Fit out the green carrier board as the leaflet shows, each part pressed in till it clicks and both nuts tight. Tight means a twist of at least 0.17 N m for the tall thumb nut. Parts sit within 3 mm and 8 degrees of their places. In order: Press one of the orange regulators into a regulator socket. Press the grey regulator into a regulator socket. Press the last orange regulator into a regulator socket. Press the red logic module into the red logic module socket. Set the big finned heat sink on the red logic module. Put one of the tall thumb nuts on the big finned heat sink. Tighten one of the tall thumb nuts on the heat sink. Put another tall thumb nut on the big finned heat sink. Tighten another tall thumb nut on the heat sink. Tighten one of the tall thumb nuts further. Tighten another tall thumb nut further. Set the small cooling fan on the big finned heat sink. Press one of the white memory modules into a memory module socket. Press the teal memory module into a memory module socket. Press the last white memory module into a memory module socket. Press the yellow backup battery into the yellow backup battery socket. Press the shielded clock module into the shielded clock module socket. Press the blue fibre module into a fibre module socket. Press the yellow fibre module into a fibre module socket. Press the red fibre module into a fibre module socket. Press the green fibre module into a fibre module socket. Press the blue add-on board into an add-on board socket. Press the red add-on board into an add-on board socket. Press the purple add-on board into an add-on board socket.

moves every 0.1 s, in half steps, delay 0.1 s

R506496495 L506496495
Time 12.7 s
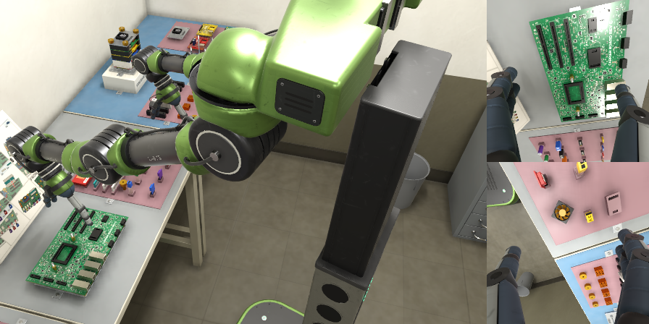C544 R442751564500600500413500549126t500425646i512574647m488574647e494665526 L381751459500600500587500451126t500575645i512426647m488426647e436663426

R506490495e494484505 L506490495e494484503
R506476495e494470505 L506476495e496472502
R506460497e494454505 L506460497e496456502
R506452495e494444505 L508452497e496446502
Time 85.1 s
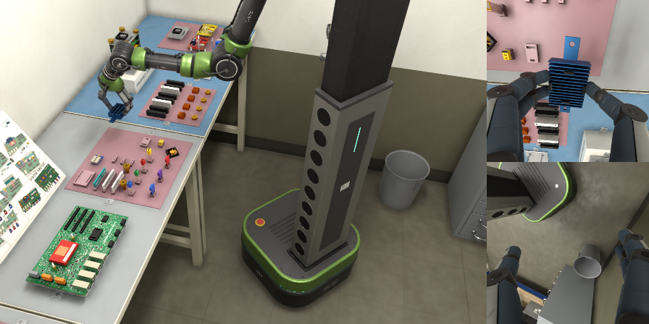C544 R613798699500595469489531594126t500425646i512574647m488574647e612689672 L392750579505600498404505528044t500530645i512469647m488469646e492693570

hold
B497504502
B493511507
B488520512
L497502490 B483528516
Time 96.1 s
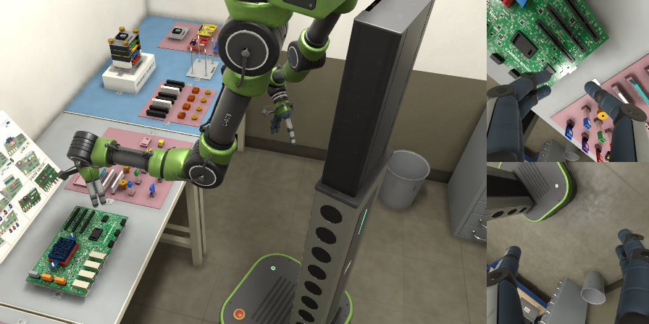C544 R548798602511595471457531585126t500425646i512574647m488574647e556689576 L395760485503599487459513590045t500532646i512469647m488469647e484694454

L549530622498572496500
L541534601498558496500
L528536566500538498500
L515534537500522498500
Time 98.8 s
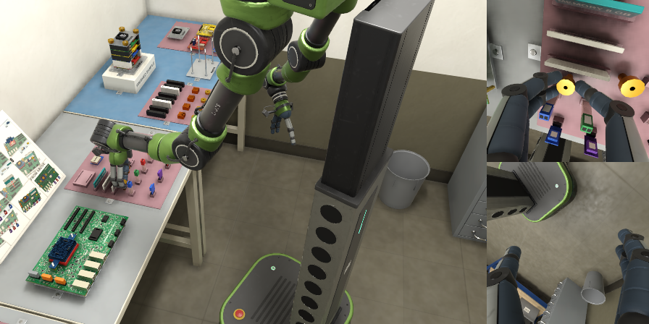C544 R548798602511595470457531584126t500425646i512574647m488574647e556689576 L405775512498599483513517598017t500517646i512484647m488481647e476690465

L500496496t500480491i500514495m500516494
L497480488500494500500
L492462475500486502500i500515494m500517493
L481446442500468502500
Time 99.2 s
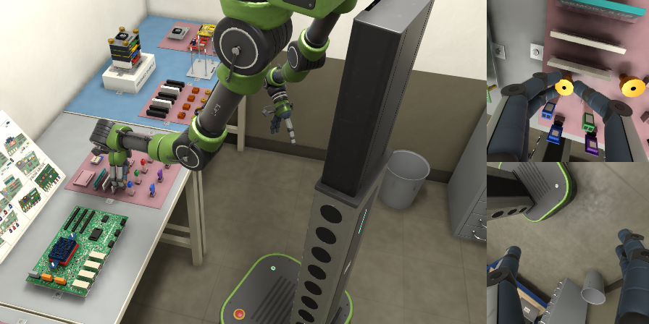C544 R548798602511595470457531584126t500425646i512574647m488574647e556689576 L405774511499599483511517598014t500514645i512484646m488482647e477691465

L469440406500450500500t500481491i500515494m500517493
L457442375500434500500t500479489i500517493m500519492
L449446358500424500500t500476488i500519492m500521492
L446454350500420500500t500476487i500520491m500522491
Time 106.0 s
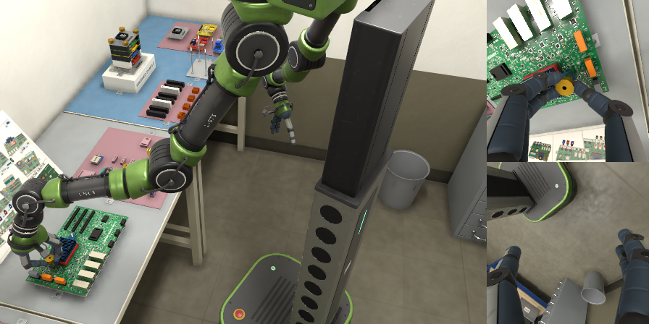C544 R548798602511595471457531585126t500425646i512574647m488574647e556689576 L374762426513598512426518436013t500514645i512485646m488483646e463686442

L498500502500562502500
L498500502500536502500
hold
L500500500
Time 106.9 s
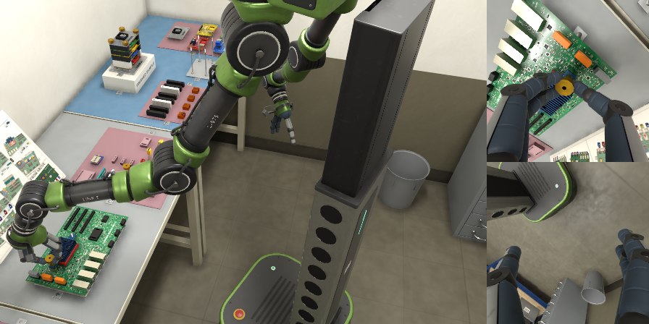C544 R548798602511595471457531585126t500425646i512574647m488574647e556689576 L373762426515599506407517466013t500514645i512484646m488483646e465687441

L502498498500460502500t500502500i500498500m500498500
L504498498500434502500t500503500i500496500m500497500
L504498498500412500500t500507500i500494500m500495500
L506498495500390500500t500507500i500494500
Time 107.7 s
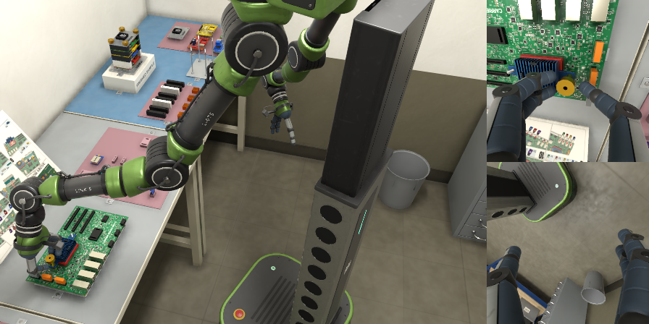C544 R548798602511595471457531585126t500425646i512574647m488574647e556689576 L374762426502598517482518403030t500524645i512476646m488476646e461685442

L508498501500366500500
L506498501500366498500
L506498501500364498500
L506498503500364498500
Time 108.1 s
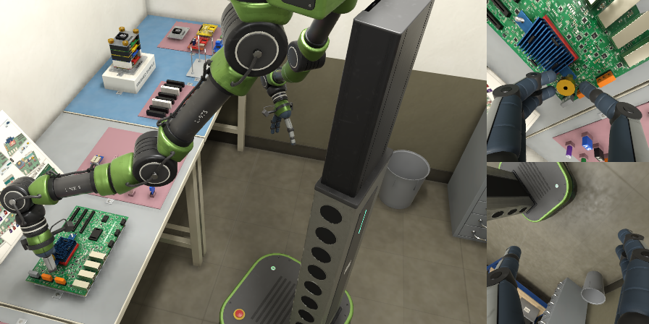C544 R548798602511595471457531585126t500425646i512574647m488574647e556689576 L375763426489598514559518421030t500524645i512476646m488476646e455680442

L507498505500364498500
L505496506500366498500
L504496504500366500500
L502496504500366500500
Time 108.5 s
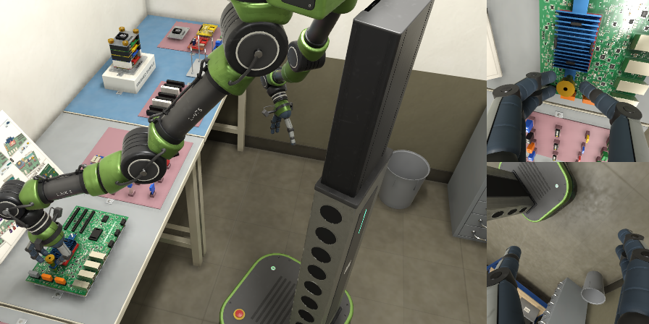C544 R547798602511595471457531585126t500425646i512574647m488574647e556689576 L375762427483598501598517490030t500524645i512476646m488476646e449676439

L502498504502364500500
L500498504502364500500
L498498504502364500500
L498498504502366500500
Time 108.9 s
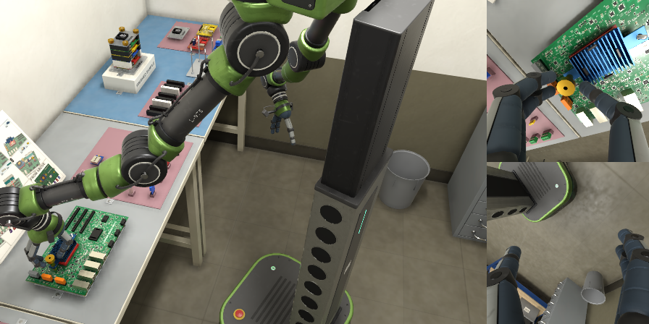C544 R548798602511595471457531585126t500425646i512574647m488574647e556689576 L375762427487598488574518565030t500524645i512476646m488476646e449676437

L496498502502366500500
L492498503502364502500t500501501
L482498502500364504500
L472498501499362506500
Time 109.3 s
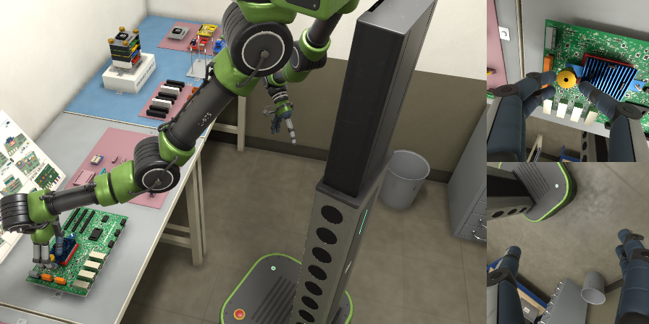C544 R548798601511595471456531584126t500425646i512574647m488574647e556689576 L378762427503599484503516599029t500523645i512476646m488476646e455680436

L461498495497362506500
L482508496500362500500
L493502493500366502500
L503496494500374504500
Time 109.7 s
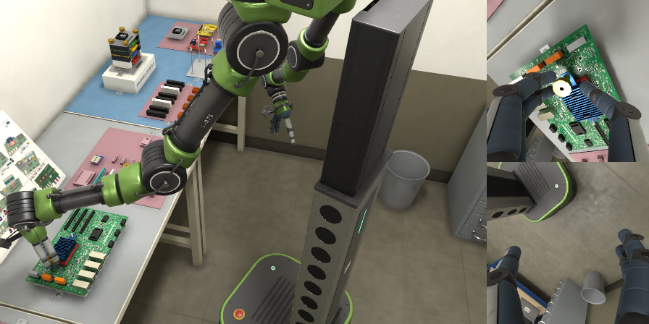C544 R547798602511595471457531585126t500425646i512574647m488574647e556689577 L372763428514598489429518569031t500524646i512476646m488476647e460684438

L507494493498388504500
L504494498498414502500
L500498500500438500500
L498500500500466500500
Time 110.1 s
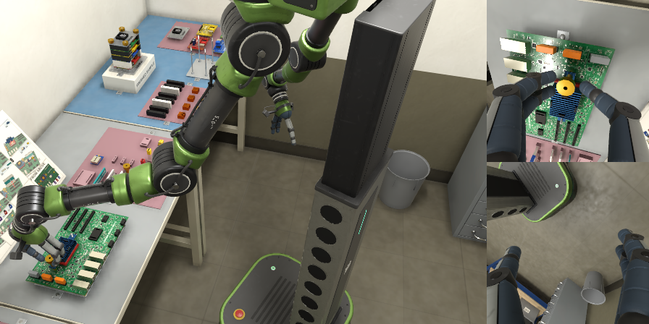C544 R548798601511595471457531585126t500425646i512574647m488574647e556689576 L374762427516599499402516513031t500525646i512476646m488476646e465686440

hold
hold
hold
hold
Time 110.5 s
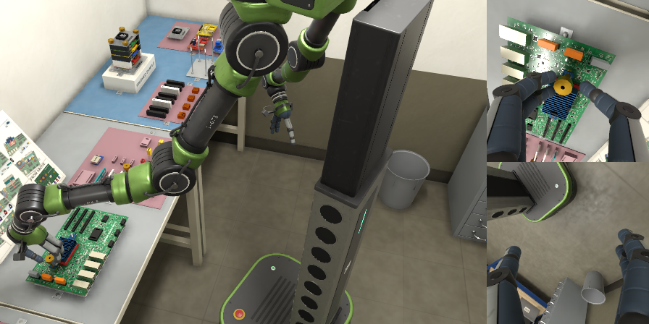C544 R547798602511595471457531585126t500425646i512574647m488574647e556689576 L373763427516599500401516503031t500525646i512476646m488476646e465687440

hold
hold
Lt500494500i500504500m500505500
L500500500500504500500
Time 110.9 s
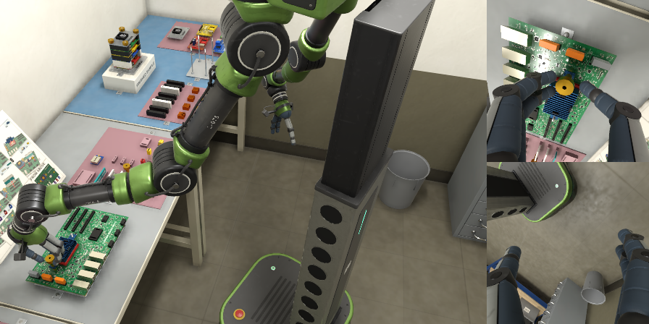C544 R548798602511595471457531585126t500425646i512574647m488574647e556689576 L373762427516599500401516503031t500525646i512477646m488476646e465687440

L502500500500516500500t500494500i500504500m500505500
L502498502500532500500t500494500i500504500m500505500
L504498502500558500500t500494500i500499500m500499500
L502498504500582500500t500494500m500499500
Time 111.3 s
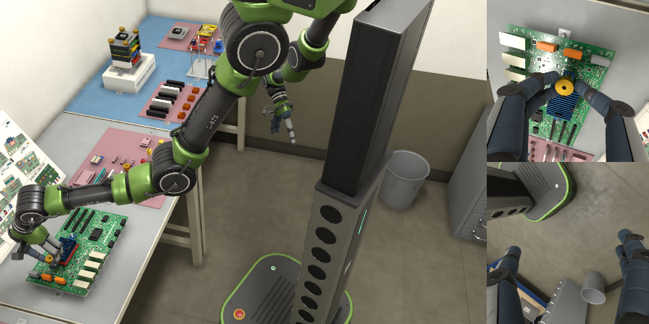C544 R548798602511595471457531585126t500425646i512574647m488574647e556689576 L373763427517599498403517515018t500517646i512480647m488482647e465687440

L504498504500606500500t500495498i500504499m500505499
L507500505500624500500t500487494i500512497m500513496
L508498503500634500500t500479488i500518493m500520492
L508498503502638502500t500476486i500518493m500521491
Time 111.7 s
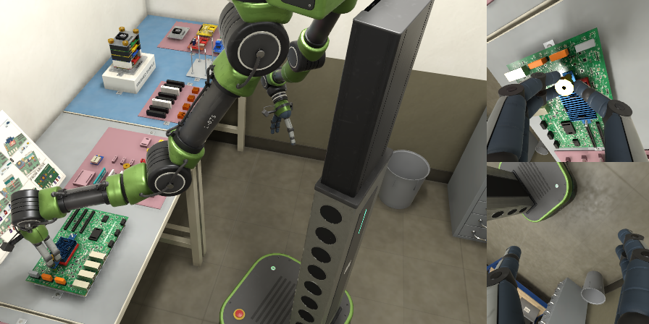C544 R547798602511595471457531585126t500425646i512574647m488574647e556689576 L374763428512598488431518571014t500514645i512483646m488483646e462685438

L508498501502638500500t500476487i500518493m500521491
L508496499500636500500
L508496499500636500500
L508496497500638500500
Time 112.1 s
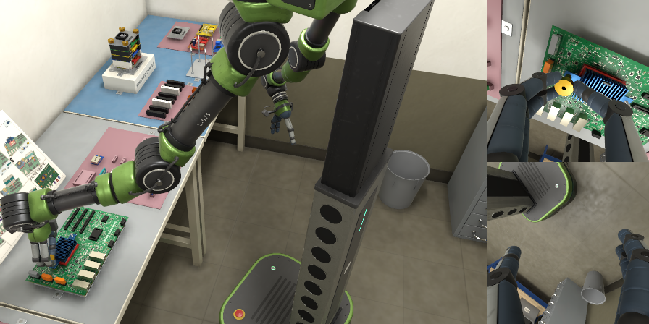C544 R548798602511595471457531585126t500425646i512574647m488574647e556689576 L375763428499598483506517598012t500513644i512484646m488483646e456681437

L508496495500638498500
L505496493500638498500
L505496493498636498500
L503496492498636500500
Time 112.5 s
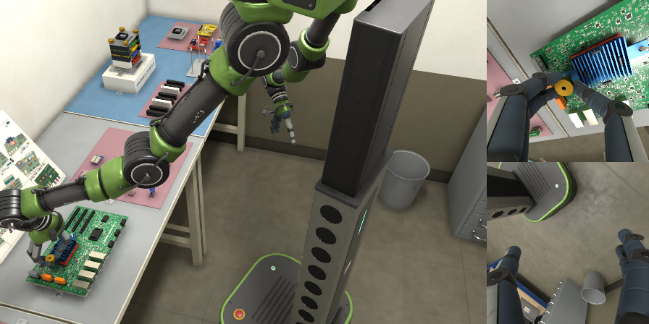C544 R548798602511595471457531585126t500425646i512574647m488574647e556689576 L375763427486599490577517561012t500513644i512484646m488483646e450677437

L503496492498638500500
L501496492498638500500
L499496492498638500500
L497496492498638500500
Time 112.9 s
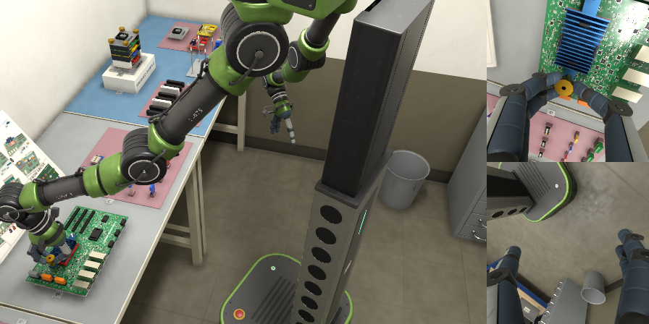C544 R547798602511595471457531585126t500425646i512574647m488574647e556689576 L376763427483598503597518484012t500513644i512484646m488483646e449676439

L495496492496638500500
L495496494496638502500
L496496496496638502500
L494496497496638502500
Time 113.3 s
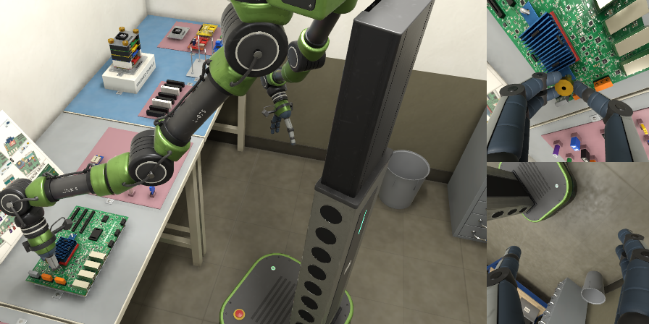C544 R547798601511595471457531585126t500425646i512574647m488574647e556689576 L375763426490598515554518418012t500513644i512484646m488483646e453679441

L494496499498638502500
L494496501498638502500
L494496503498638504500
L494496505498638504500
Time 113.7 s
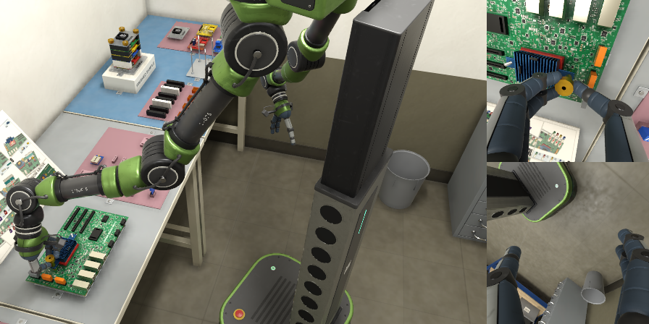C544 R547798601511595471457531585126t500425646i512574647m488574647e556689576 L374763425505598518475518405012t500513644i512484646m488484646e459683442

L496496504498628504500
L496496504498612504500
L498496504498588504500
L500496502500562504500
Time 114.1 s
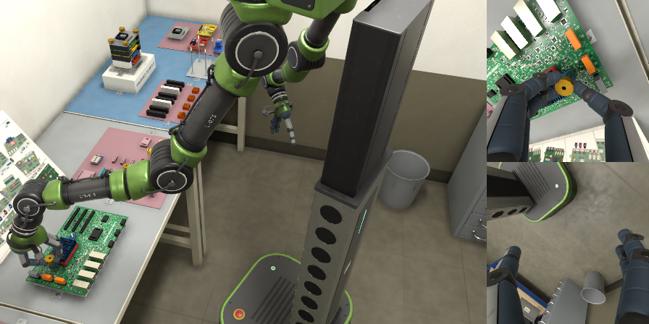C544 R547798601511595471457531585126t500425646i512574647m488574647e556689576 L373763426515598510417518447012t500513644i512484646m488484646e464686441

L500496502500536502500
L500496500500516502500
hold
hold
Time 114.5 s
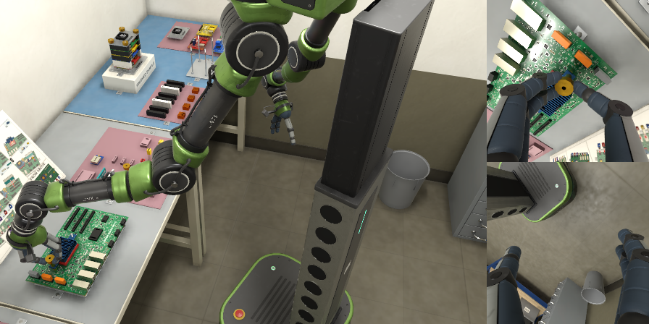C544 R548798602511595471457531585126t500425646i512574647m488574647e556689576 L373763426516599506407517467012t500513644i512484646m488484646e465687441

hold
hold
hold
L502494500t500477489m500521491
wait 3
L502494498500496500500t500488495i500509497m500511496
L502494498500490500500t500500499i500501500m500501500
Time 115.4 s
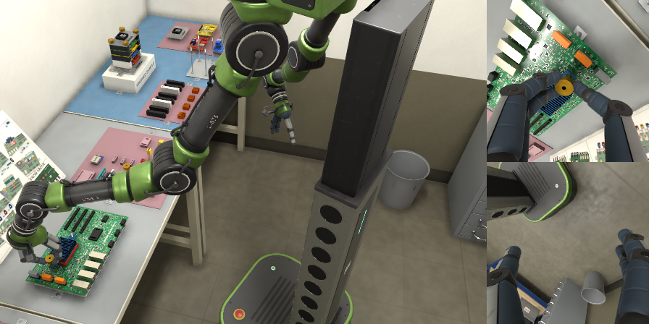C544 R547798602511595471457531585126t500425646i512574647m488574647e556689576 L373763426515599506407516467012t500513645i512484646m488484646e465687441

L502494498500478500500t500501500i500499500m500499500
L502496498500462500500t500502500i500498500m500498500
L504498498500436500500t500503500i500497500m500497500
L506498495502412500500t500508500i500494500m500495499
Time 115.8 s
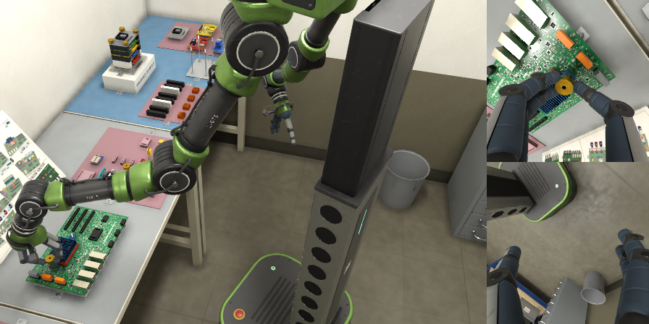C544 R548798602511595471457531585126t500425646i512574647m488574647e556689576 L373762426514599508412516456017t500516645i512482646m488481647e465687441

L508498495500390500500t500508500i500493500
L508498495500374500500i500495500m500498500
L508500497500366500500i500499500
L508498497500364500500i500501500
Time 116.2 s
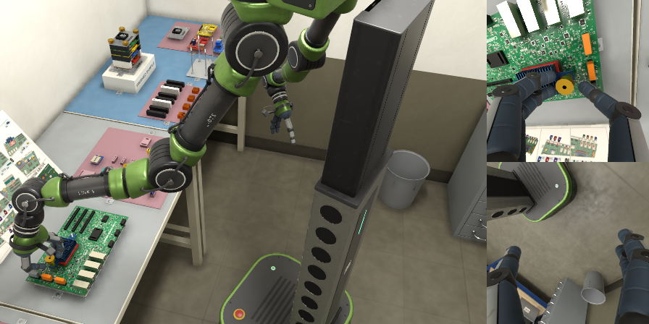C544 R548798602511595471457531585126t500425646i512574647m488574647e556689576 L374762426507598516453517413031t500524645i512475646m488476646e462685442

L508498499500366500500
L508498501500366498500i500501500
L508498503500366498500
L506498503500364498500
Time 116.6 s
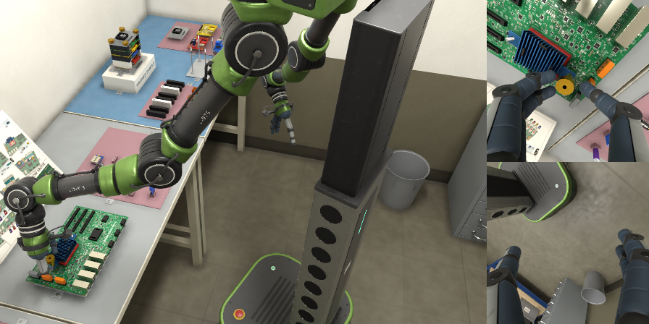C544 R548798602511595471457531585126t500425646i512574647m488574647e556689576 L375762426493598517532518407031t500525645i512476646m488476647e456682442

L506498503500364498500
L504496504500364498500
L504496504500366500500
L505498506500366500500
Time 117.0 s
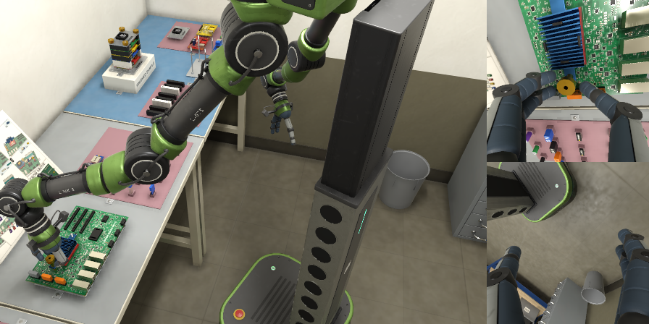C544 R547798602511595471457531585126t500425646i512574647m488574647e556689576 L375762426484598506590518461031t500525645i512476646m488477647e450677440

L503498506502366500500
L501498506502364500500
L500498504502364500500
L498498504502364500500
